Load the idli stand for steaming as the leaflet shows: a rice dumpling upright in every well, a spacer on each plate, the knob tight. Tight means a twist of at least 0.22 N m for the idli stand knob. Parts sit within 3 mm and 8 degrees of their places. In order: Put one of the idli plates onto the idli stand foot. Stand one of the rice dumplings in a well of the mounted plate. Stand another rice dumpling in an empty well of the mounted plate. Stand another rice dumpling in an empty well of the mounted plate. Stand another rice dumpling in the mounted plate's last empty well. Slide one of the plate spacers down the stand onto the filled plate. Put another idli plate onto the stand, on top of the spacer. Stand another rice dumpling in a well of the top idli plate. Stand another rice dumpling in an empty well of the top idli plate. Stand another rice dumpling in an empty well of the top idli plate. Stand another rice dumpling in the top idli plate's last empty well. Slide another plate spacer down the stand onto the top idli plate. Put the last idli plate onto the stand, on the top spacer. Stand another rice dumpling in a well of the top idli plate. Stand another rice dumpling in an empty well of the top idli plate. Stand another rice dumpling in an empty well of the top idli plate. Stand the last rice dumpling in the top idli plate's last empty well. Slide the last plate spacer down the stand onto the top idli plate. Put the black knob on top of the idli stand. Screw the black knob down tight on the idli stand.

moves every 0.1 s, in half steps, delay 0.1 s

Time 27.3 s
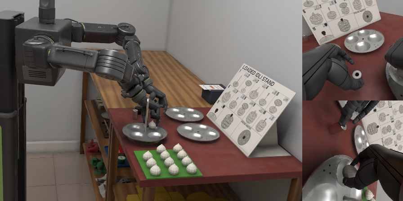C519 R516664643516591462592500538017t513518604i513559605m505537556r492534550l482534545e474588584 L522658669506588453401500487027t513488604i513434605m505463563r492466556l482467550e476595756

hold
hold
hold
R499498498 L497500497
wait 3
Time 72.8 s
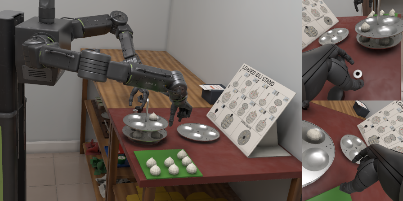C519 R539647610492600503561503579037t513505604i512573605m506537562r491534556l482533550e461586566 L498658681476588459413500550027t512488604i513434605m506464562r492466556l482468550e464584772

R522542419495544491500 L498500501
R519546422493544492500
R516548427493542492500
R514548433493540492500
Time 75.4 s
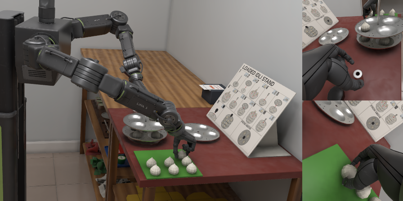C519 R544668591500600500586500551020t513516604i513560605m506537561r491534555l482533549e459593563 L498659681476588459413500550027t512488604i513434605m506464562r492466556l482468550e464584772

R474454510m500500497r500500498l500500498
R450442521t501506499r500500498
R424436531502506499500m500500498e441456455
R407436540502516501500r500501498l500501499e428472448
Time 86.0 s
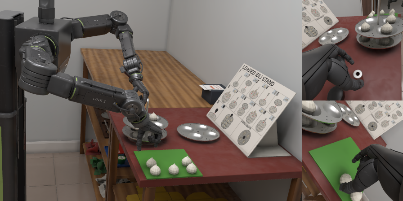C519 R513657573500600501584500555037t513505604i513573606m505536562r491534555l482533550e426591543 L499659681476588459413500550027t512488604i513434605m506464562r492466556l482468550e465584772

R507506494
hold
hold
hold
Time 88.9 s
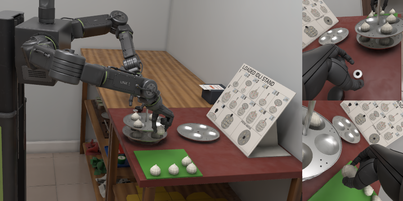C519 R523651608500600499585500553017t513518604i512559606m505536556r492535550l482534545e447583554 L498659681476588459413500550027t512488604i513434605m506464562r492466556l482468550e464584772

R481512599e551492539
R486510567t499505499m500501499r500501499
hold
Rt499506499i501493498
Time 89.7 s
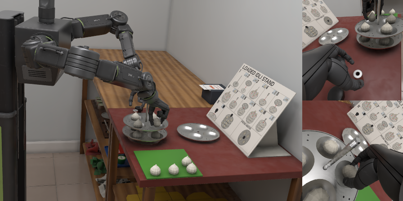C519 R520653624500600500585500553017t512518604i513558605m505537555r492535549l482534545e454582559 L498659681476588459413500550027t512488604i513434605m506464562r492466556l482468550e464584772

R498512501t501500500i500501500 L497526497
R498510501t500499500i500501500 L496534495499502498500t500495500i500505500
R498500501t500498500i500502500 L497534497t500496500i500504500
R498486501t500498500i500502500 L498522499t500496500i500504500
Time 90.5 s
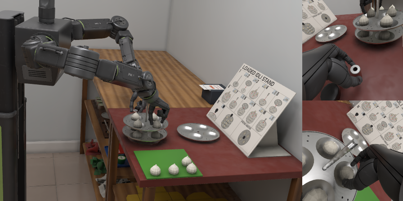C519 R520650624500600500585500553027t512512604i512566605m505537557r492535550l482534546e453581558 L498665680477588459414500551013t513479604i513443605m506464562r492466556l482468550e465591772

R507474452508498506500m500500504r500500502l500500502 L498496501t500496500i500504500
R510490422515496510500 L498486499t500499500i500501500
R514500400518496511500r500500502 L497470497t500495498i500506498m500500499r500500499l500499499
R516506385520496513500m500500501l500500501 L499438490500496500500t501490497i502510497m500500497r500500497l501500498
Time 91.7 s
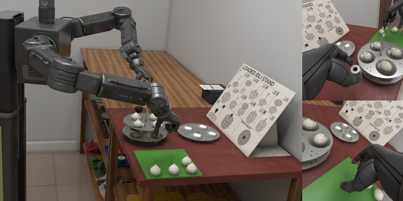C519 R525648591486597520582500557033t513508604i512570605m505537562r492534555l482533550e443590550 L504633659489589455403499523009t513477604i513446605m506464556r492466551l482467545e474573754

L518428376499460498500e532460359
L517442382498472499500m500499498r500499498l500499499e521470367
L515456395498484499500
L510474428
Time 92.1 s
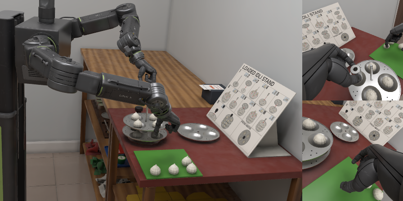C519 R525648591486597520582500557033t513508604i512570605m505537562r492534555l482533550e443590550 L508622639498589454400499503009t513477604i513446605m506463553r492466549l482467544e478568732

hold
hold
Lr499499499l500499499
hold
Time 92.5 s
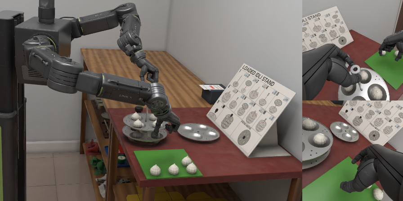C519 R525648591486597520582500557033t513508604i512570605m505537562r492534555l482533550e443590550 L509620632499588453400500501010t513477604i513446605m506463553r492465548l482466544e479567727

hold
L501504502
L501508504
L501512504
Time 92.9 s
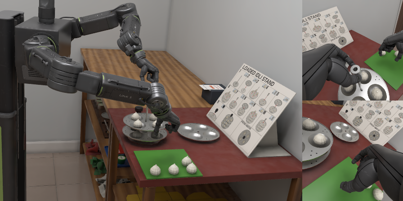C519 R525648591486597520582500557033t513508604i512570605m505537562r492534555l482533550e443590550 L509621632500588453400500501010t513477604i513446605m506463553r491465547l482465543e479568727

L499514504
L499518502
L499518502
L498514501
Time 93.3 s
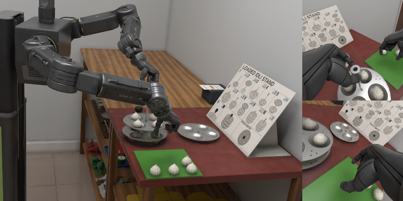C519 R525648591486597520582500557033t513508604i512570605m505537562r492534555l482533550e443590550 L510623632500588453400500501010t513477604i513446605m506463553r491465547l482465543e479570727

hold
L497502503
hold
hold
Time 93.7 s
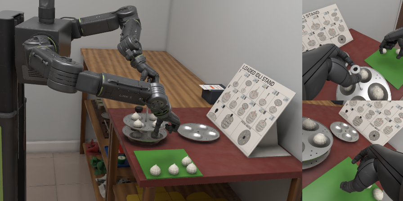C519 R525648591486597520582500557033t513508604i512570605m505537562r492534555l482533550e443590550 L510625632500588453400500501010t513477604i513446605m506463553r491465547l482465543e480570727

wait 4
L499496502
hold
hold
hold
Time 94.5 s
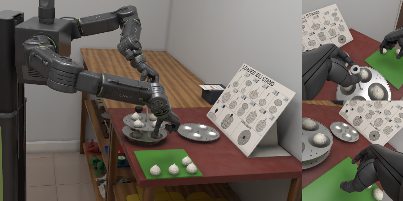C519 R525648591486597520582500557033t513508604i512570605m505537562r492534555l482533550e443590550 L510625632500588453400500501010t513477604i513446605m506463553r491465547l482465543e480570727

L497528503
L497558503e509530489
L497588503e513548488
L497596503e513554481
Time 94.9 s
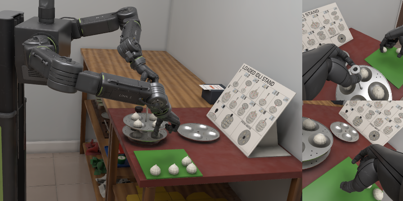C519 R525648591486597520582500557033t513508604i512570605m505537562r492534555l482533550e443590550 L510630632500588453400500501010t513477604i513446605m506463553r491465547l482465543e481574726

L497590503
L497576503
L497548503
hold
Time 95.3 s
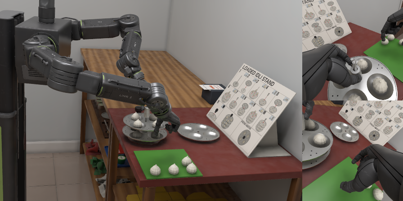C519 R525648591486597520582500557033t513508604i512570605m505537562r492534555l482533550e443590550 L510645632499588453400500501010t513477604i513446605m506463553r491465547l482465543e482582725

L496506501
hold
hold
hold
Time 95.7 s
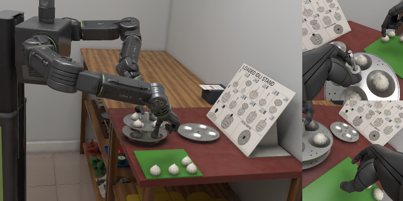C519 R525648591486597520582500557033t513508604i512570605m505537562r492534555l482533550e443590550 L510647632500588453400500501010t513477604i513446605m506463553r491465547l482465543e483583725

R509500510499504498500t500495500i500506500 L499500502t501494499i500505499
R518504520498508499500t500492500i500509500 Lt500501500i500501500
R529508529498512499500 Li500499500
R535512535498514501500 Lt500502500i501499500
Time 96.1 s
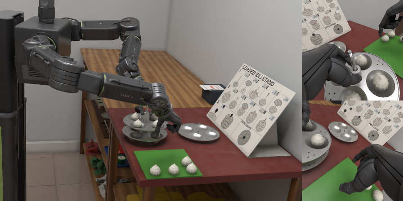C519 R528649593487597520584500554043t513502604i512578605m505537562r492534555l482533550e445590552 L510647632500588453400500501012t513478604i513445606m506463553r491465547l482465543e483583725

R540512538498516499500i500501500e542490529 Lt500502500i500498500
R543512540498516499500 L497494503t500502500i500497500
R543510540498516499500 L498488507t500508500i500491500m500501504r500500502l500500502
R543512540498516499500 L498478513t500513500i500486500m500501506r500501503l500501502
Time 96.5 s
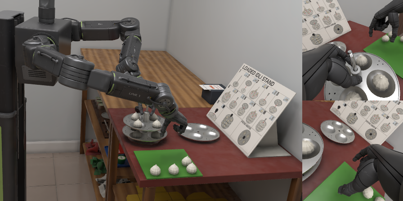C519 R535651599488597520588501547045t513500604i512579605m505537562r492534555l482533550e452589557 L510646632500588453400500501017t513481604i513441606m506463553r491465547l482465543e482583725

R543512540497516497500 L498468521t500517500i499483500m500501507r501502504l500502505
R543514540497516497500 L501460533t500514500i499485500m499500505r500501505l500501503e494470529
R543512540497516497500 L520468548t500509500m499500504e492472544
R543512541498518499500 L543484562l501500501
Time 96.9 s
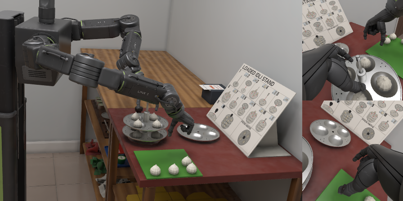C519 R542654605491598520592501540045t513500604i512579605m505537562r492534555l482533550e457588561 L510642636500588453400500501041t512497605i512423606m505464560r492466552l481467547e482581728

R543512541498518499500 L567508572r500500502l501500501
R545512541498518499500 L583526576502498499500
R545514539497516497500 L592542577506496500500r500500502l500500501e497518532
R543514540497516497500 L595546576513496500500r500500501l500500501
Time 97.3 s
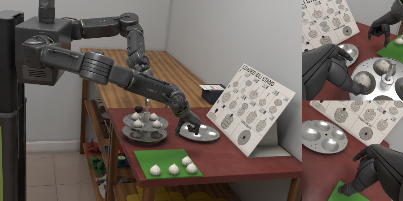C519 R551656612493598519596501529045t513500604i512579605m505537562r492534555l482533550e466588571 L523644648500589454400500500045t513500605i512421606m505464562r492466555l482467548e481581738

R543512540497516497500 L594546572519494501500l500500501
R543512540498516499500 L596546570523494500500l500500501
R543512540498516499500 L596544570525492499500
R543512540498516499500 L599544569525492499500e509524466
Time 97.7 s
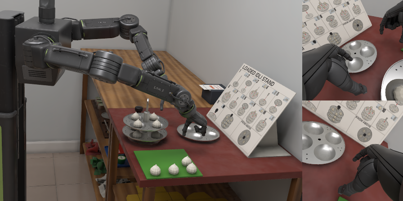C519 R559659618495598519598501521045t513500604i512579605m505537562r492534555l482533550e472589580 L539652661500593464400499497045t513500605i512421606m505464562r492466555l482467549e481583737

R541512540498516499500 L601538566525492499500e510534462
R540512538498516499500 L603536566525492499500e510552457
R535512534497514497500 L595534560523492500500
R529508527497512497500 L582534553518492499500
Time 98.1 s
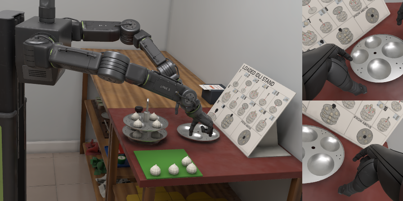C519 R566661624497598518599501512045t513500604i512579605m505537562r492534555l482533550e477592590 L557659672501597477400499493045t513500605i512421606m505464562r492466555l482467550e483590731

R516506518498508499500 L554524536512494499500
R507500510
R499498504
hold
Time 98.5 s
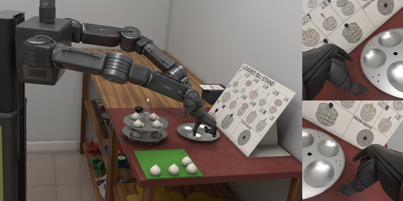C519 R569662626498598517600501508045t513500604i512579605m505537562r492534555l482533550e479593594 L564662676501598482400500491045t513500605i512421606m505464562r492466555l482467550e483594727

hold
hold
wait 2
R494498502 L498498499
hold
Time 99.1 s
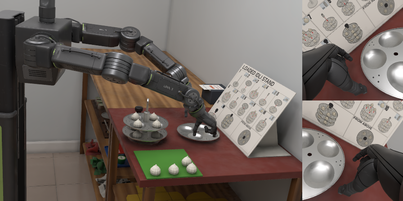C519 R569662626498599517600501508045t513500604i512579605m505537562r492534555l482533550e479593595 L564662676502598483400500491045t513500605i512421606m505464562r492466555l482467550e483595727

R494496502
hold
hold
hold
R494514502t500503500i500497500 L494514502500502500500t500498500i500501500
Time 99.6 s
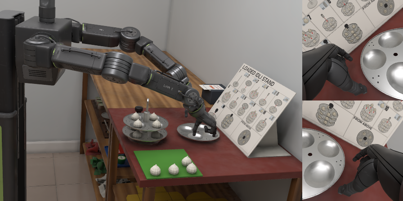C519 R568662626498599517600501508045t513500604i512579605m505537562r492534555l482533550e478593594 L564662676502598483400500491045t513500605i512421606m505464562r492466555l482467550e483595726

R494528502499500498500t500505500i500495500 L494528502t500493500i500507500
R494542502t500505500i500495500 L494540500t500499500i501500500
R495542504t500505500i500495500 L498542499t500499500i501500500r500500499
R494534508t500504500i500495500 L498534494t500498500i500502500r501500500
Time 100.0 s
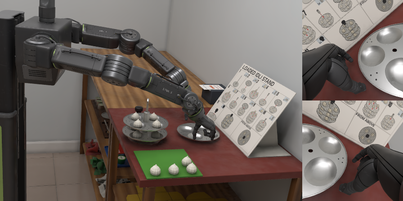C519 R568667626499599517600500508038t513504604i512574605m505537562r492534555l482533550e479596595 L564667676501598483400500492040t512497605i513424606m505464562r492466555l482467550e483597726

R495522512t500504500 L497522490i500503500r500500501
R495510518t500501500l500500499 L495510485t500497500i499503500r500500501
R494502521l501500500 L497502482t500497500i500503500
R494498516t500501500i500498500 Lt500497500
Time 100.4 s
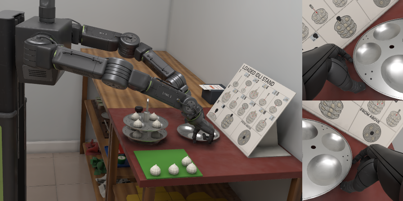C519 R568671629499599517600500508033t512508604i512570605m505537562r492534555l482533550e479599597 L564671674501598483400500492036t512494605i512427606m505464562r492466556l482467550e483601722

R495492510i500499500 L498492492i500503500
R491462505502502499500i501500500 L497464497500504500500t501500500i501500500r500500499
R488428503502506499500t503503500i500501500 L498428499500506500500e502458514
R484394501500508500500t504503500e490434465 L495394497500508500500i501501500m500500499e506438521
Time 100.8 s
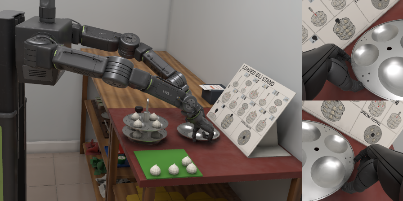C519 R568667629499598517600500507033t509508604i513569605m505537562r492534555l483533550e479595596 L565667673501599483400500493034t512492605i512427606m505464562r492466555l482467550e483599723

R479376500500510500500t505503500e485422465 L491376497500510500500r500500499l501500499e499428523
R472366498500510500500t506503501e478418461 L486368494500510500500t501500500
R465366494500510500500e472424456 L478368490500510500500
R451372489500510500500t507503501 L464372485500510500500
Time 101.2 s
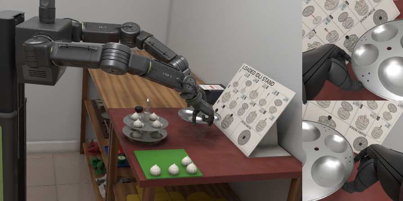C519 R565649629500599517600499503032t510508604i512570605m505537562r492534555l483533550e477584591 L564649672501599483400500497033t512492605i511427605m505464561r492466555l482467549e483589726

R437380485500510500500 L451380481500512500500
R417400479501510502500t507503500 L432398474500512500500t501500500i501502500
R398422474501508502500t508503500e435454421 L413422467500512500500
R384450467501508502500e428472413 L395450462498510501500e483446526
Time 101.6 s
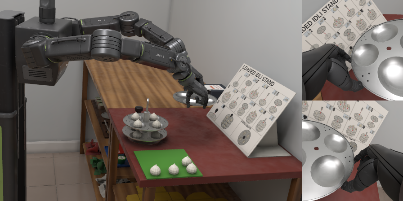C519 R552630625502599517600499497032t511509605i512570605m505537562r492534555l483533550e466570577 L554630668500599483400501503033t512491605i511428605m505464561r492466554l483467549e480575733

R374470462501510502500t508503500 L385470457499510502500e482452524
R370484461501510502500 L380484454499510502500e484458515
R366490462501510502500t508503500e414516415 L378490455501512502500
R366492462501510502500e411530418 L376494455501512502500
